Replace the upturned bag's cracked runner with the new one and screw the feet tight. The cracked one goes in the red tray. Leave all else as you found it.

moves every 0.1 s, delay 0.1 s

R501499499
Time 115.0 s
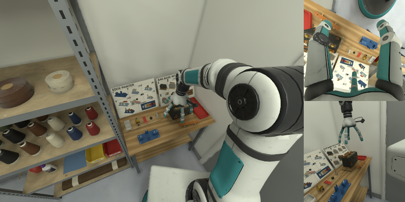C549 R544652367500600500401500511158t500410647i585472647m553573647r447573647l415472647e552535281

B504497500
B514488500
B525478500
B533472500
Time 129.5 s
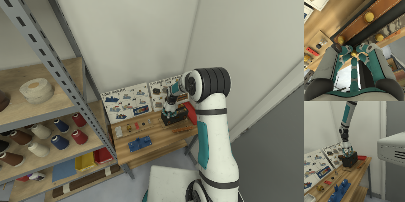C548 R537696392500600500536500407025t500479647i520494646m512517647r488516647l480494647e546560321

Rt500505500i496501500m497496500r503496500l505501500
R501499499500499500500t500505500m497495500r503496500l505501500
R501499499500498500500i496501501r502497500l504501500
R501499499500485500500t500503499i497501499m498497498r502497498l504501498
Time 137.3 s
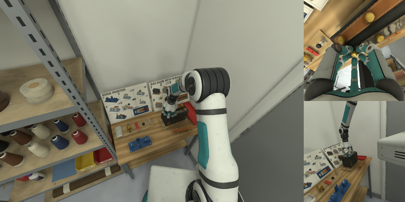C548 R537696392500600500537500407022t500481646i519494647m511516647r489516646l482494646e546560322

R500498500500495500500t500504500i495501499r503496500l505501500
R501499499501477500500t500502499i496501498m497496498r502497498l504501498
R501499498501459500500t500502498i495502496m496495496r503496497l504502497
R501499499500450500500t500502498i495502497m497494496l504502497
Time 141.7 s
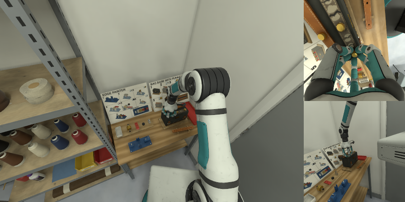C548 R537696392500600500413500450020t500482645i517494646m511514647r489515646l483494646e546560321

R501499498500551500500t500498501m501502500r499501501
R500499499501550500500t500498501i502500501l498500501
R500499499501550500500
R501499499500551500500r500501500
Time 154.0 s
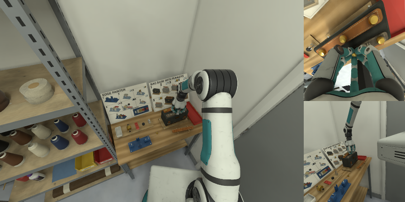C548 R554696399500600500553500415012t500486646i513496645m508511645r492511645l486495645e554563325

R501499499500449501500m498496498
R501499499500449501500t500504499r502498499
R501499498500449500500i494501498
R501499498500449500500
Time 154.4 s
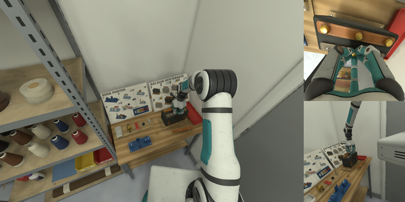C548 R554696399500600500597500476011t500486646i513496645m508511645r492511645l487495645e554563325

R501500499500449500500
R502500499500449500500
R501500498500449500500
R501500498500449500500i494500496l504503498
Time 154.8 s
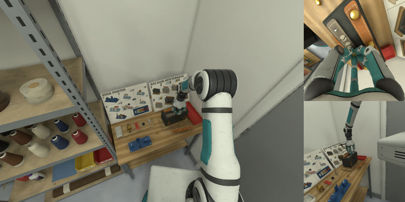C548 R554696399500600500586500550011t500486646i513496646m508511645r492511645l487495645e554563325

R502500499500448500500
R502500499500448500500
R501500499500449500500
R501500499500449500500
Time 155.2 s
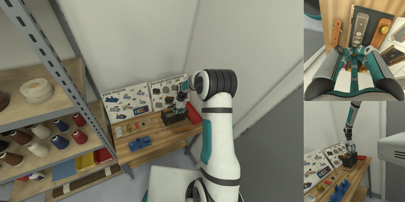C548 R554696399500600500526500597011t500486646i513496645m508511645r492511645l487496645e554563325

R501500499500449500500
R502500499500449500500
R502500499500449500500
R501500499500449500500
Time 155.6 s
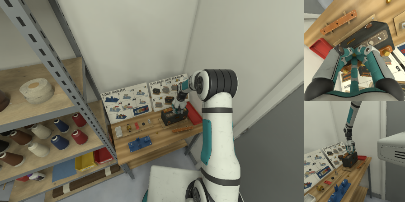C548 R554696399500600500451500587011t500487646i512496645m508511645r492511645l487496645e554563325

R501500499500449500500
R501500499500449500500
R501500499500449500500i495501497r503497498l504501498
R501500499500449500500
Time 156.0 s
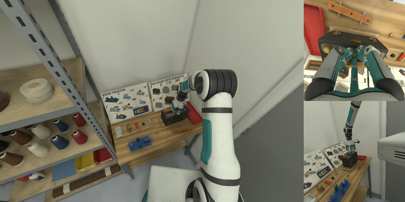C548 R554696399500600500404500528011t500487646i512496645m508511645r492511645l487496645e554563325

R501500499500448500500
R501500499500448500500
R501500499501449500500
R501500499501449500500
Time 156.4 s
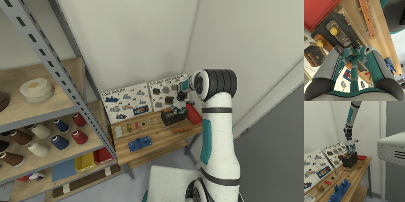C548 R554696399500600500412500453011t500487646i512496644m508511645r492511645l487496645e554563325

R501500498500449500500
R501500499500449500500
R501500499500462500500
R501500498500483500500
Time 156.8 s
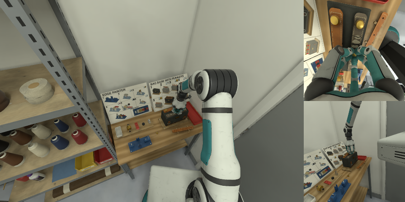C548 R554696399500600500468500405011t500487646i512496644m508511645r492511645l487496645e554563325

hold
hold
Rt500502499i497501499m499497499r502498499l503502499
R501500498500503500500t500501500i499500500m500499500r501499500l501500500
R501500498500508500500t500499500i501500500m500501500r500501500l499500500
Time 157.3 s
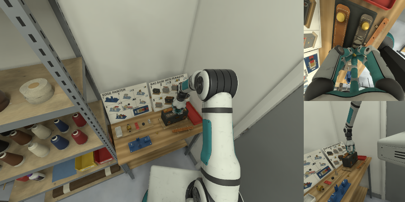C548 R554696399500600500476500403011t500486646i512496644m508511645r492511645l487495646e554563325

R501501499500516500500r500501500
R501501499500531500500t500499499i501500499m501501499r499501499
R501500499500544500500t500499500i501500500m501501500r499501500l499499500
R501500499500551500500t500496500i504499500m502503500r497503500l497498500
